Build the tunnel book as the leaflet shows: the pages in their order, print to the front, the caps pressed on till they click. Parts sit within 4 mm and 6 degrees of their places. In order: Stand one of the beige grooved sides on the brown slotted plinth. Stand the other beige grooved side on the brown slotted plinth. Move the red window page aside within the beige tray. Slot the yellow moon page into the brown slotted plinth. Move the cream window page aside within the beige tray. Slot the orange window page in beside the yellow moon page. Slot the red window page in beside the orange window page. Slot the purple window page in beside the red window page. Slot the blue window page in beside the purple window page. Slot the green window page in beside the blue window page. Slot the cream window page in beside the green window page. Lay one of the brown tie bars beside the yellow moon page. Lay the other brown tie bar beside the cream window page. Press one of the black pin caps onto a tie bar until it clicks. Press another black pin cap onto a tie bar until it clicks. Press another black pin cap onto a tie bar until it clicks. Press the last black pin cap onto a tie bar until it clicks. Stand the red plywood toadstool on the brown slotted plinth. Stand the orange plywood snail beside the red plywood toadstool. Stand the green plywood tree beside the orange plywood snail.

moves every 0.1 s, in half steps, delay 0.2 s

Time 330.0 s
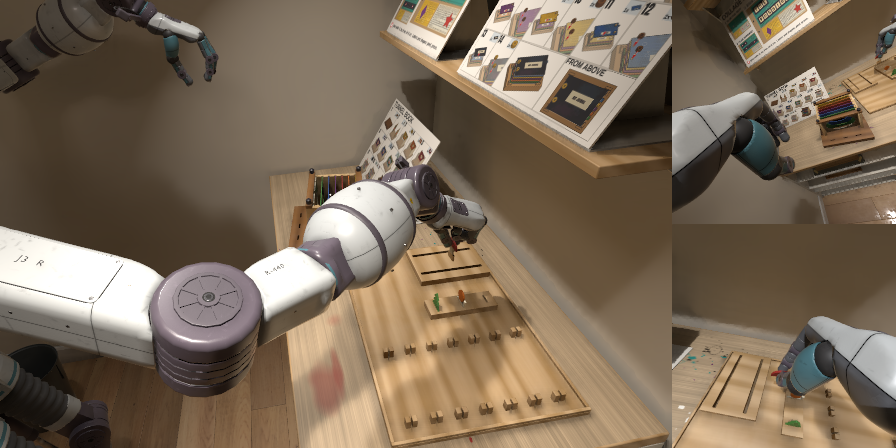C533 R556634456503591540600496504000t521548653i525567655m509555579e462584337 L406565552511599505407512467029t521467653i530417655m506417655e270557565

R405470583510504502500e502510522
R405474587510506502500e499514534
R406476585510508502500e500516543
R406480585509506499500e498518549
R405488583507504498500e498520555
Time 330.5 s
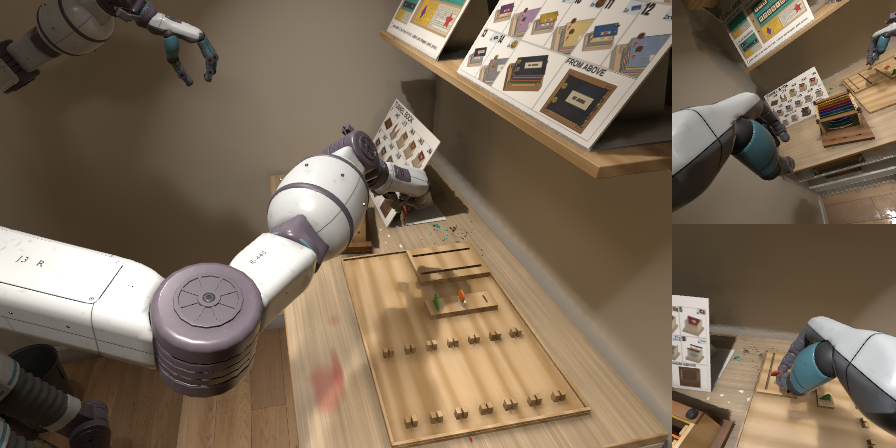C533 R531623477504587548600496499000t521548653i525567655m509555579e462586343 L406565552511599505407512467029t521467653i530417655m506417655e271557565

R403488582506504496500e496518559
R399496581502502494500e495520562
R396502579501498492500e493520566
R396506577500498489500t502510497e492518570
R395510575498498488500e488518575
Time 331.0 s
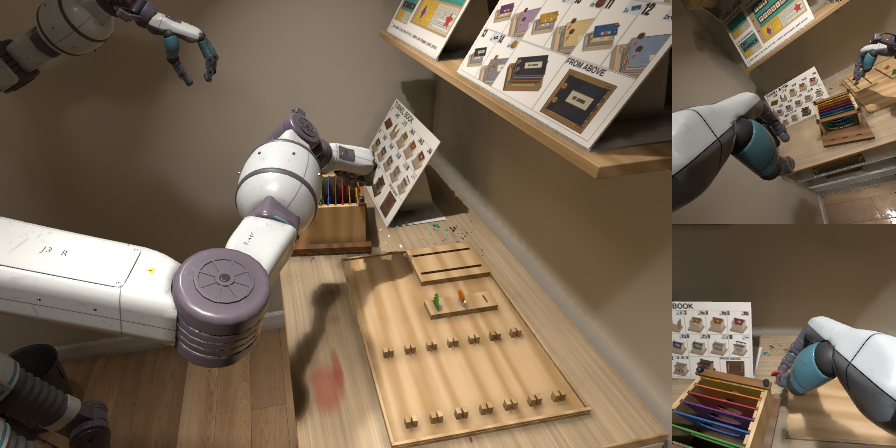C533 R504620500509584553600493495000t521548653i525567655m509555579e461592359 L406565552511599505407512467029t521467653i530417655m506417655e271557565

R395510575496496488500e483518581
R396512577497496486500e479518586
R399522576497498486500e475518591
R410542576495502485500e464526596
R425564576496508483500e453534602
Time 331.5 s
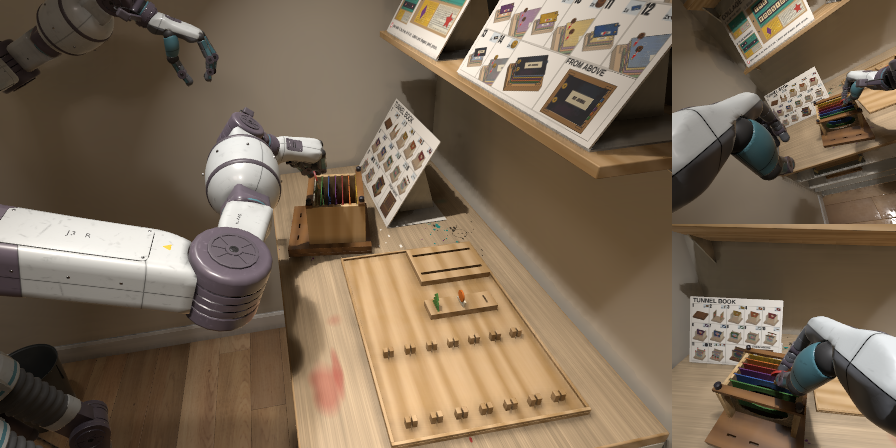C533 R476623520517584552598481498000t522548653i525567655m509555579e456597381 L406565552511599505407512467029t521467653i530417655m506417655e271557566

R446590571496514483500e444542598
R469604563498518484500e437546593
R483602554498518484500e435542582
R488592542497516486500e438536570
R494572526499510491500e452528546
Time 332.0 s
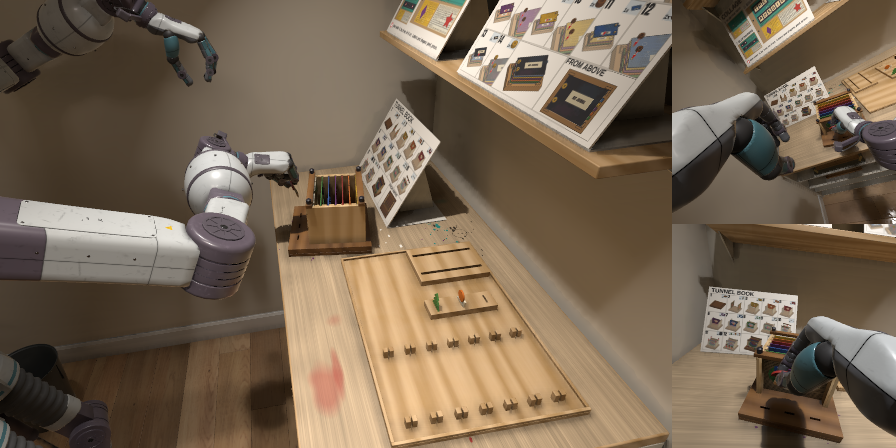C533 R462645539535582546594467489000t522548653i525567655m509555579e441607407 L406565552511599505407512467029t521467653i530417655m506417655e271557566

R498552510500506496500e472520521
R502526501501502498500e489510506
hold
hold
hold
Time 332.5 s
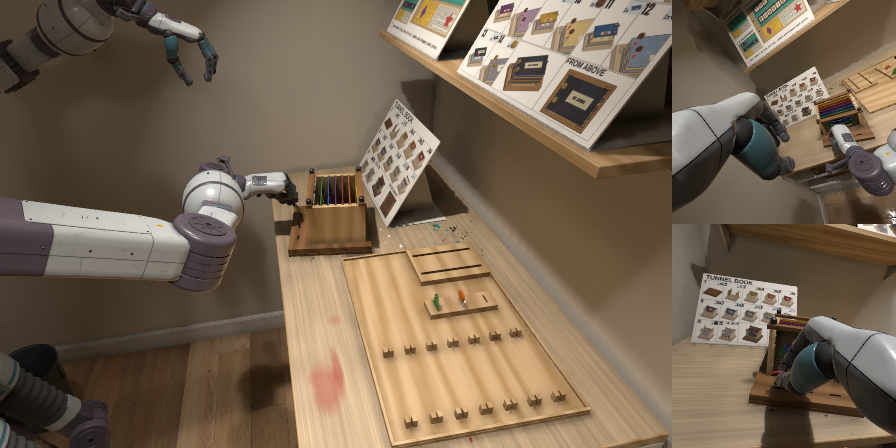C533 R460659544542580542590461483000t522548653i525567655m509555579e434612413 L406565552511599505407512467029t521467653i530417655m506417655e271557565

Rt503510497
hold
hold
hold
R500504500500502500500
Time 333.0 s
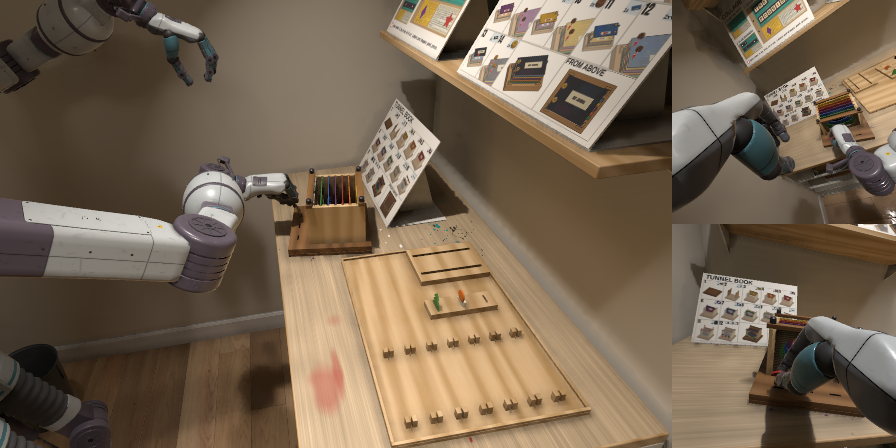C533 R461659544542580542591461483000t522548653i525567655m509555579e434612413 L406565552511599505407512467029t521467653i530417655m506417655e271557565

R501508503499504497500
R499510504
R499506504498502499500
R497504501
R497504497
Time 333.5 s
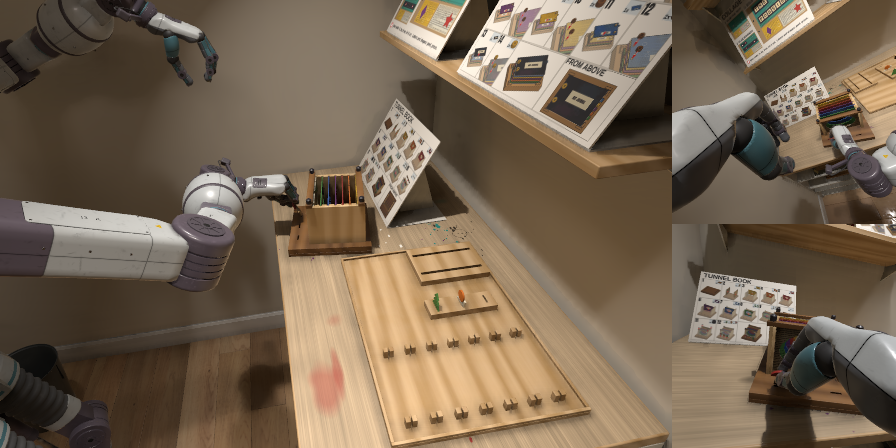C533 R461661544544580541590460482000t522548653i525567655m509555579e432613415 L406565552511599505407512467029t521467653i530417655m506417655e271557565

R500504496499500502500
R506500500498500510500
R511498504496502516500
R511498504495502519500
R509498504495502519500
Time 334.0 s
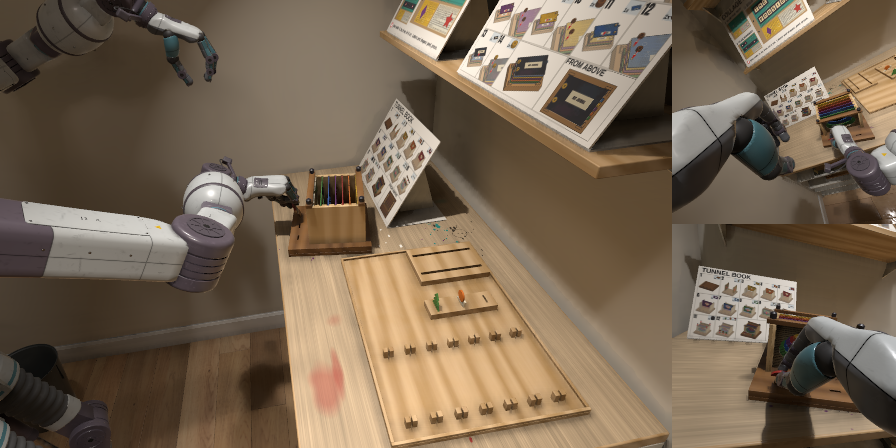C533 R461661544539583539592465481000t522548653i525567655m509555579e432613415 L406565552511599505407512467029t521467653i530417655m506417655e271557565

R510498502495500517500e507488503
R510498502495500517500e509484504
R510498502495502517500e509480506
R509500504496502516500e508478507
R509502504495500513500e510476508
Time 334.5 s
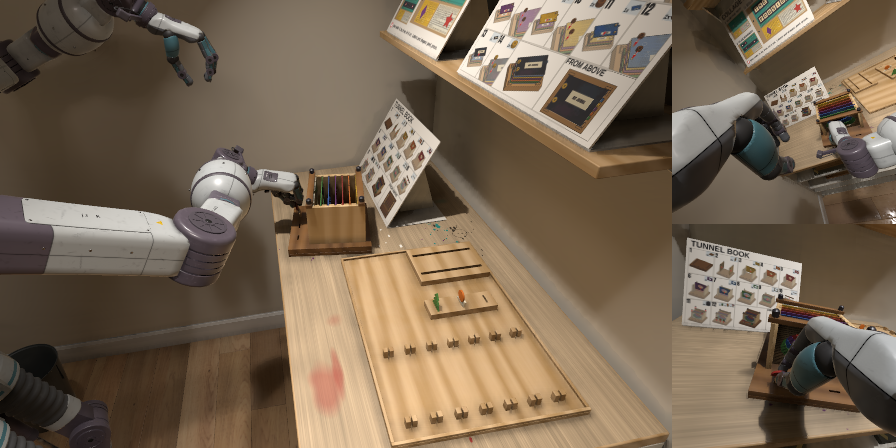C533 R463661545525591534596481481000t522548653i525567655m509555579e433609416 L406565552511599505407512467029t521467653i530417655m506417655e271557565

R506502502496500511500e508480507
hold
R502498501499500502500
hold
hold
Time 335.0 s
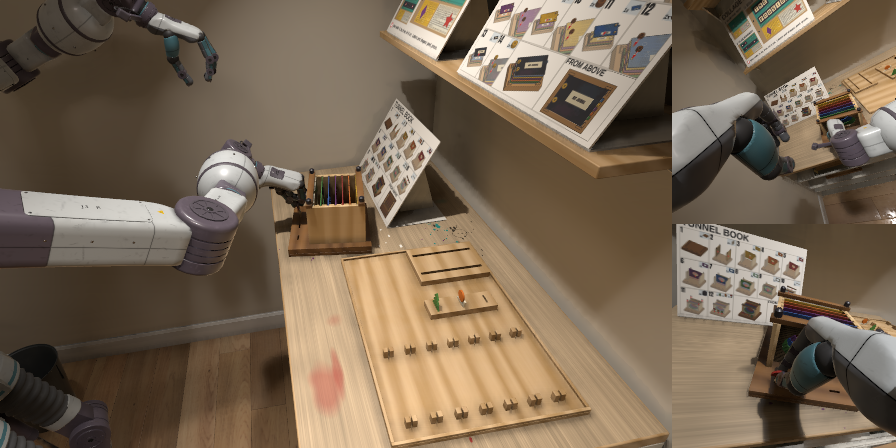C533 R465662545518593532598488481000t522548653i525567655m509555579e435605418 L406565552511599505407512467029t521467653i530417655m506417655e271557565

Rt502505498i501494498
Rt500501500i500499500
Rt500499500i500501500
hold
Rt500499500i500501500
hold
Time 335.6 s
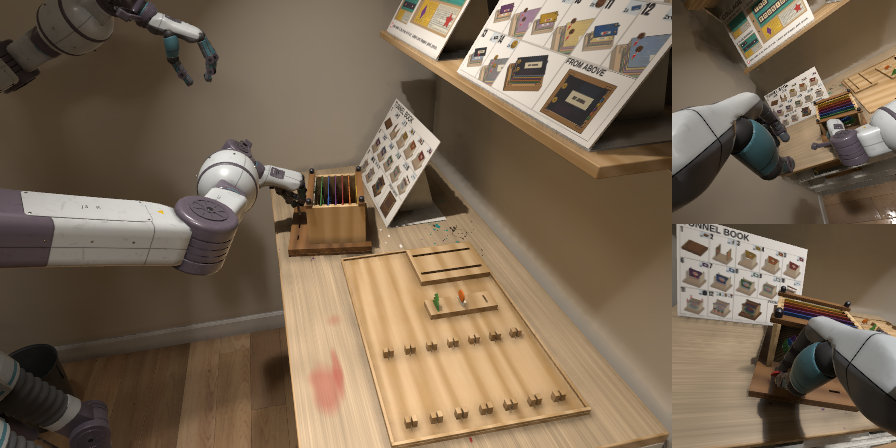C533 R465662545518593532598488482000t522546653i525568655m509555579e435605418 L406565552511599505407512467029t521467653i530417655m506417655e271557565

Rt500496500i499504500
Rt500495500i499506500m500499506
Rm500497506
Rt500498500m500499509
Rm500500506
Rm500501505
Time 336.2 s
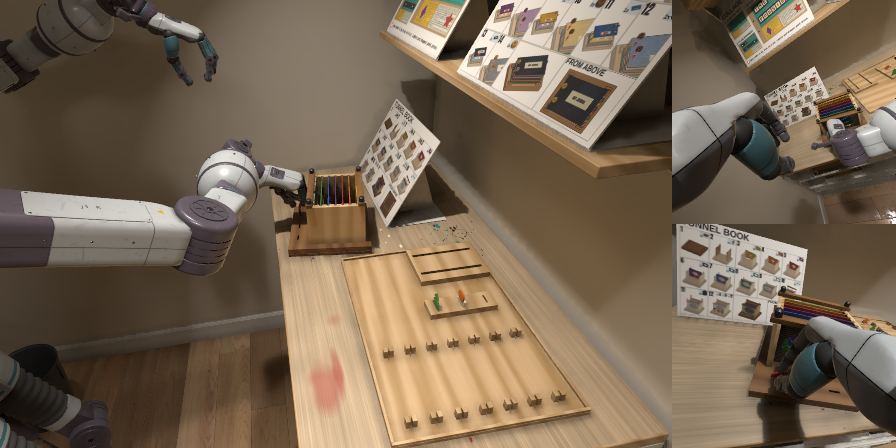C533 R465662545518593532598488482002t521541653i524574655m509553585e435605418 L406565552511599505407512467029t521467653i530417655m506417655e271557565

R497492497
R490476492m500500503
R482462486t500497500i499503499e520482487
R469454481502498501500t500496500i499505499e526474484
R473448464502496501500i499504500e534480462
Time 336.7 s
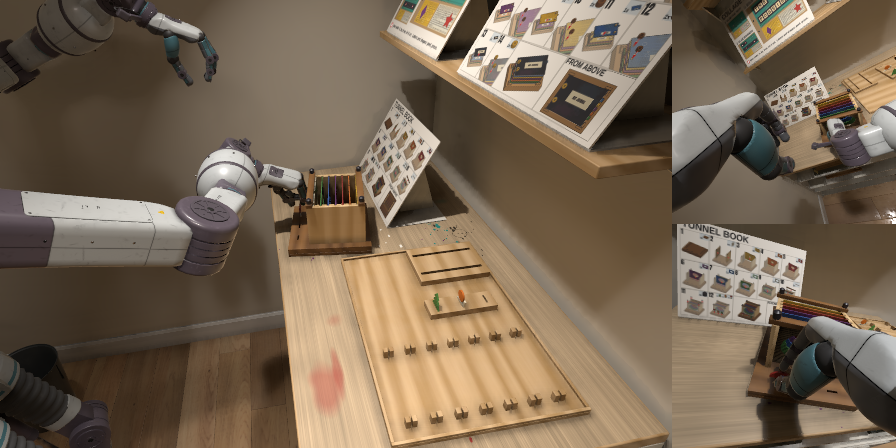C533 R463658544518593532598488482003t522541653i524575655m509554592e437604416 L406565552511599505407512467029t521467653i530417655m506417655e271557565

R499438433504494500500e552484424
R520434407507490498500e564486392
R530428396509488499500e565480379
R537432396508490501500e557476376
R545438402508492501500e548476377
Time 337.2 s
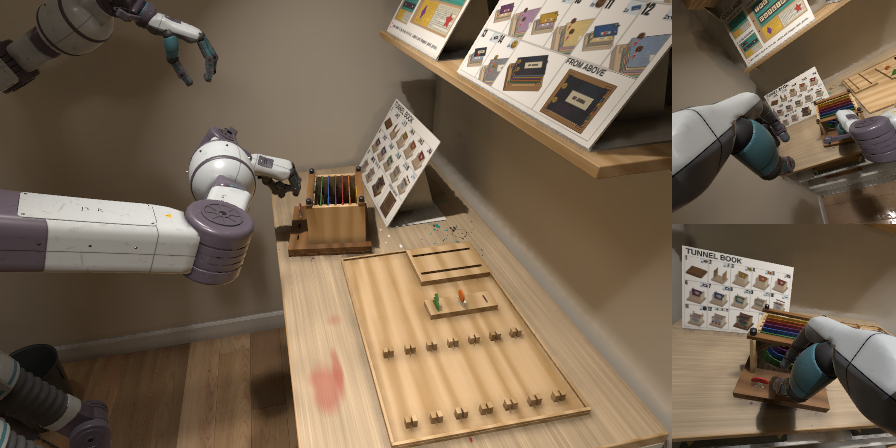C533 R462642528518591538598487487009t521537653i523579655m509554592e451599395 L405565552511599504407512467029t521467653i530417655m506417655e270557565

R558450407509494504500e537478379
R578468412508498507500e526484385
R597482422507504509500e518486400
R609502431507508514500e511492418
R614510440507508514500e506494431
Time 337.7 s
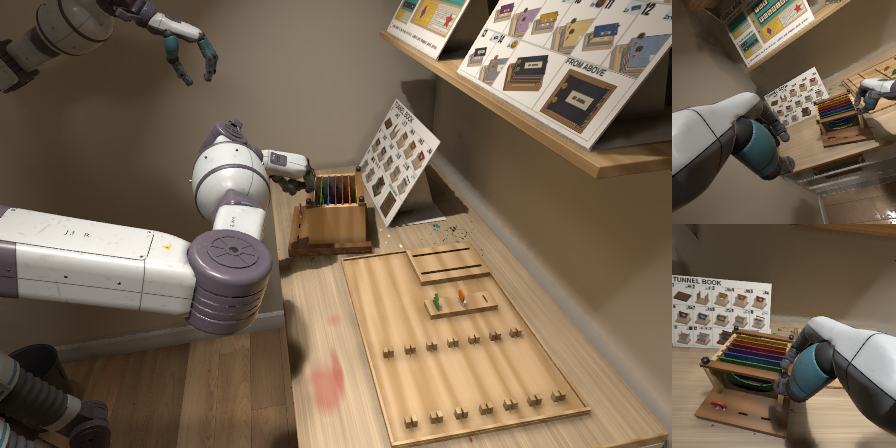C533 R477628503513588546599490490009t521537653i523579655m509554592e460594364 L405565552512599505407512467029t521467653i530417655m506417655e270557565

R615510444506510513500e502492441
R611512443504510512500e500490451
R609514442503506510500e502490456
R610518440499502508500e504488463
R610522438494500509500e505484472
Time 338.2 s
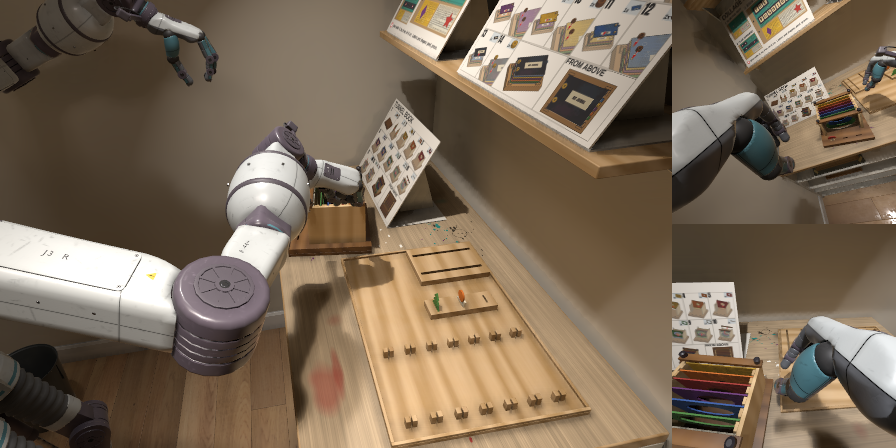C533 R508631487506587550598503482009t521537653i523579655m509554592e461591349 L406565552511599505407512467029t521467653i530417655m506417655e270557565

R608520439490496505500e505478483
R606524439486492503500e506478491
R602528437482488502500e505480498
R599534434483488500500e506486502
R594542432486490497500e502494501
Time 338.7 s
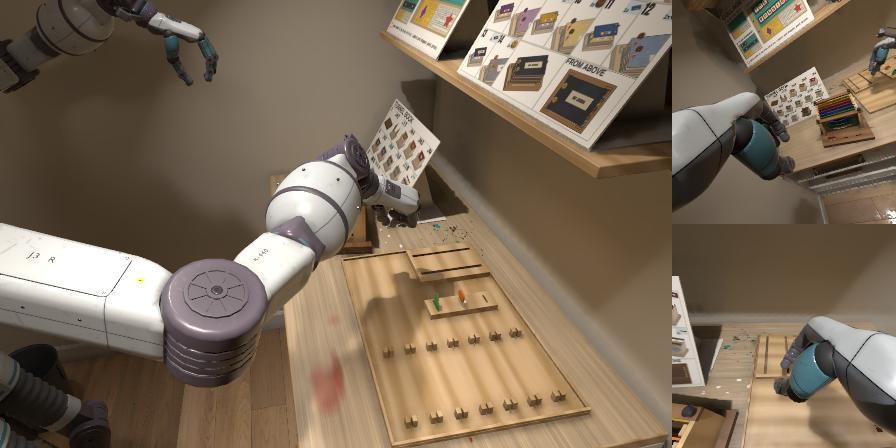C533 R537637470499591542599508486009t521537653i523579655m509554592e463586345 L406565552511599505407512467029t521467653i530417655m506417655e271557565

R586552429491490496500e500504496
R575560429494490493500e495514490
R563566433499492491500e491522484
R551558443502494490500e490522481
R535546456503498493500e491520484
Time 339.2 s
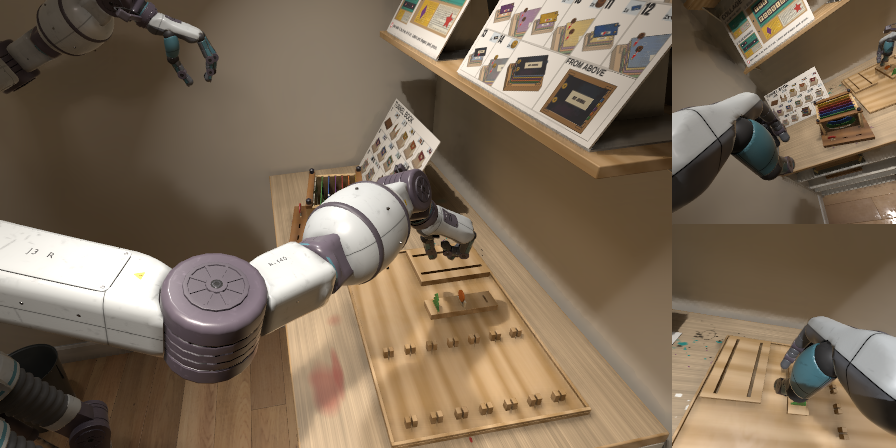C533 R560651450497594533600505496009t521537653i523579655m509554592e462587343 L406566552511599505407512467029t521467653i530417655m506417655e271557565

R519532473502498494500e494514489
R508512490
hold
hold
R498502499
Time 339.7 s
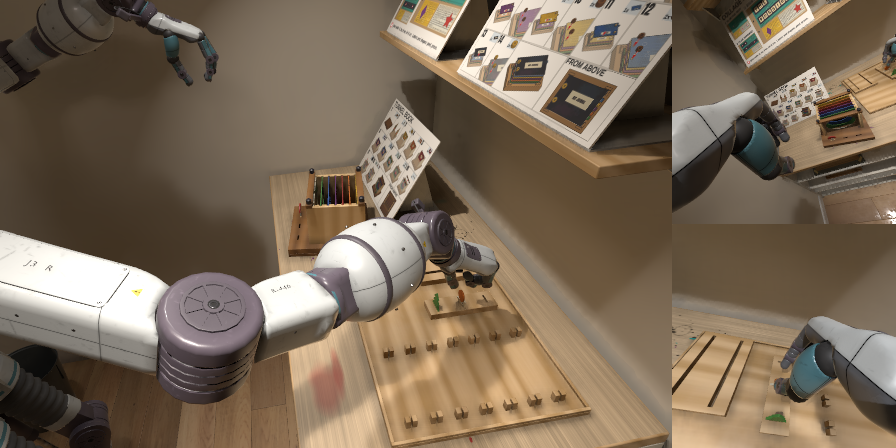C533 R568659442501594535600500498009t521537653i523579655m509554592e461590341 L406565552511599505407512467029t521467653i530417655m506417655e271557565

hold
hold
hold
hold
R497512501499502497500
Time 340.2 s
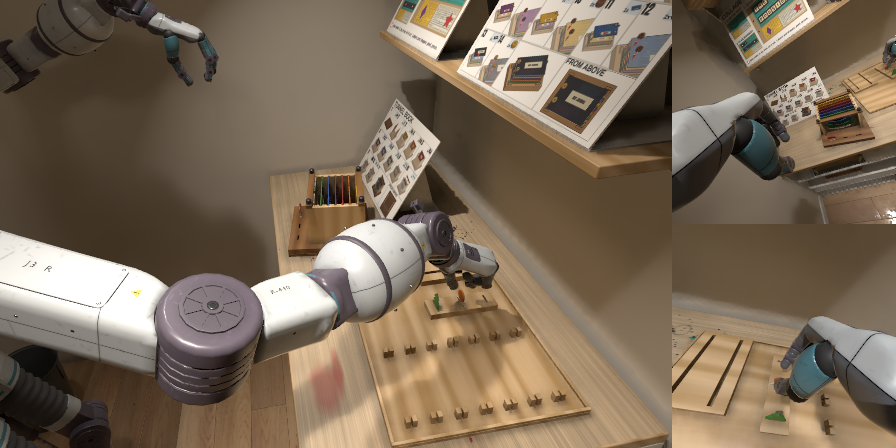C533 R567659442501594534600500498009t521537653i523579655m509554592e461590341 L406565552511599505407512467029t521467653i530417655m506417655e271557565

R498526499
R498532499
R501524498
R500514500
hold
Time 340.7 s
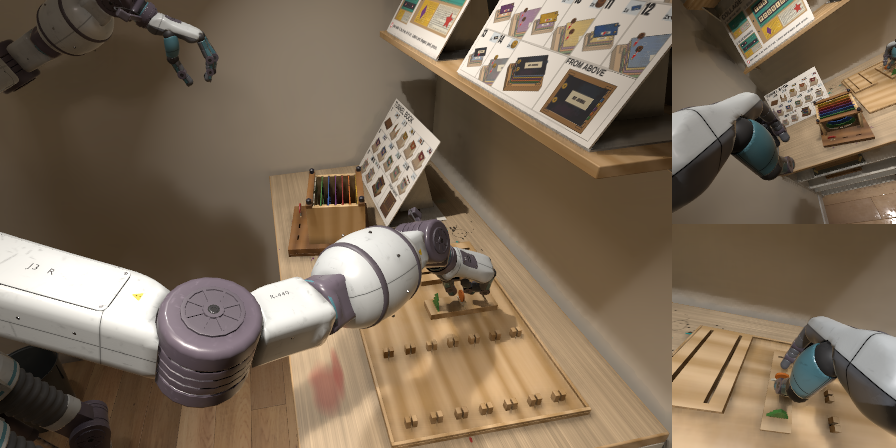C533 R567665442502594534600499497009t521537653i523579655m509554592e460593342 L406565552511599505407512467029t521467653i530417655m506417655e271557566

hold
Rt500501500i500498500
Rt500505500i501495500
Ri501495500
Ri501494500
Rt500503500i501495500
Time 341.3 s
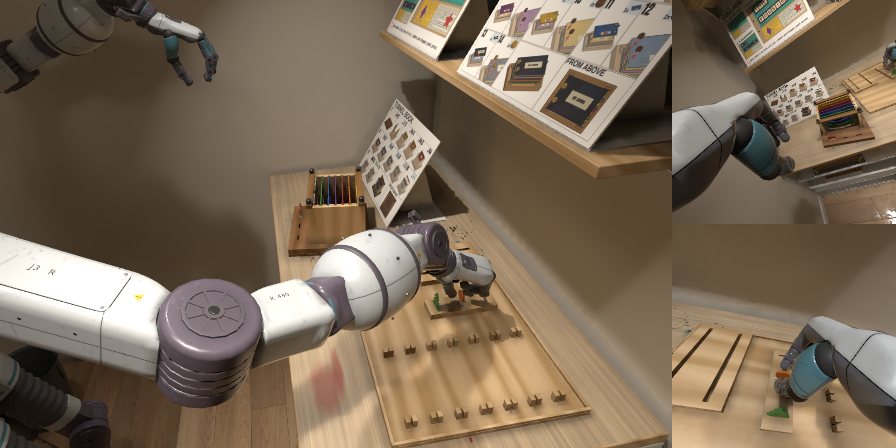C533 R567665442502594534600499497005t522540653i524576655m509554592e460593342 L406565552511599505407512467029t521467653i530417655m506417655e271557565

Rt500503500i501495500
Rt499503500i500495500
Rt500504500i500495500
Rt500504500i500495500
Rt500504500i500498500
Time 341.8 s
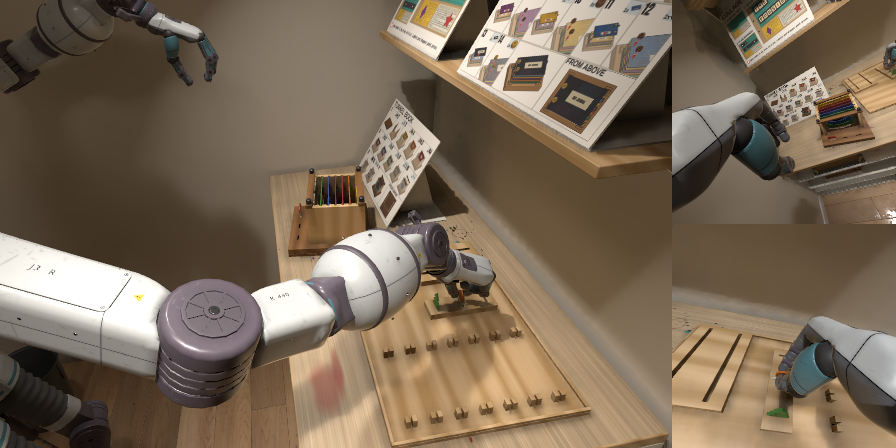C533 R567665442502594534600499497000t521545653i525569655m509554592e460593342 L406565552511599505407512467029t521467653i530417655m506417655e271557565

Rt500502499i501496498
Rt501505498i502492497m500500498
Rt501509497i502488496m500499496
hold
Rt501510497m500500496
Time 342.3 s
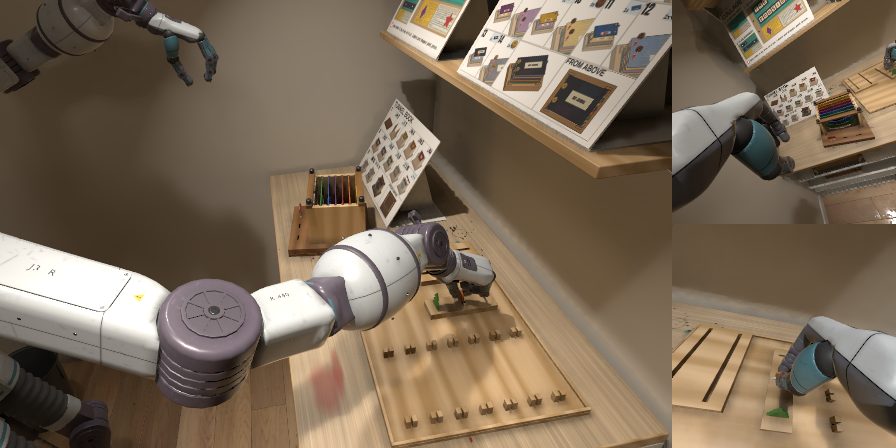C533 R567665442502594534600499497000t522546653i525566655m509554591e460593342 L406565552511599505407512467029t521467653i530417655m506417655e271557565

Rm500500496
Rm500500496
Rm500500496
hold
Rm500500496
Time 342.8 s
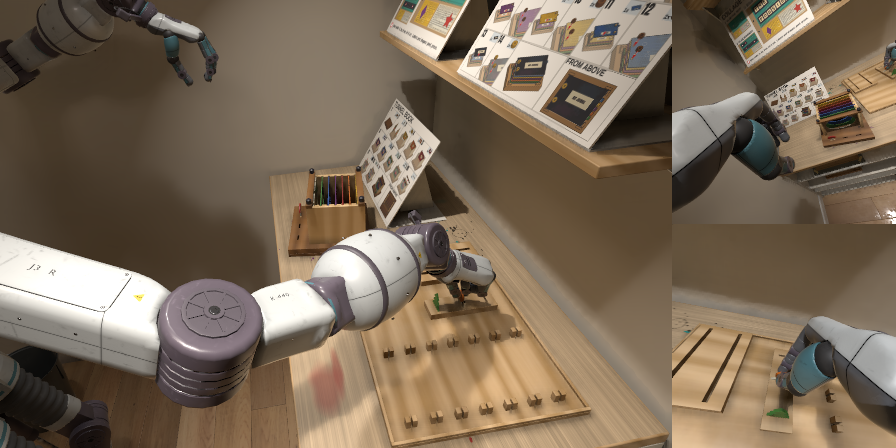C533 R567665442502594534600499497000t521547653i525566655m509553585e460593342 L406565552511599505407512467029t521467653i530417655m506417655e271557565

hold
R500496500
R500480500m500502498
R497462501499500497500
R484446513498500495500
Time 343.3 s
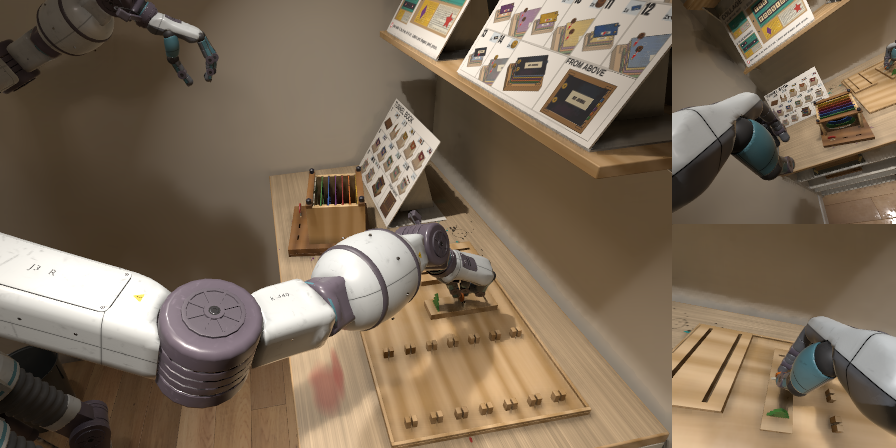C533 R567665442502594534600499497000t521547653i525566655m509553580e460593342 L406565552511599505407512467029t521467653i530417655m506417655e271557566

R467440528498498495500e505476483
R447434548495494490500e506476485
R428436562493492486500e503482488
R413446569493492484500e502492494
R406452568495494485500e500498500
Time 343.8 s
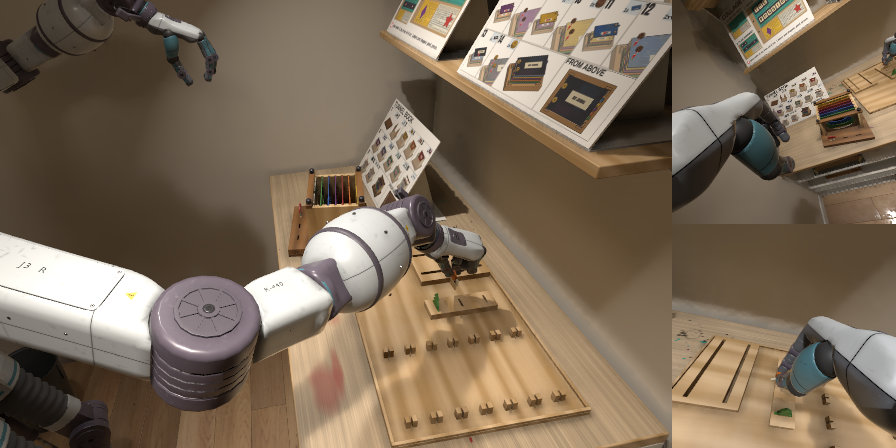C533 R559649449508595532600491500000t521547653i525566655m509555579e461588337 L406565552511599505407512467029t521467653i530417655m506417655e270557565

R400472564501498487500e497510503
R393492559504500491500e493524506
R387516552507502492500e489538506
R387528548509504493500e486544509
R386534543510506495500e481550514
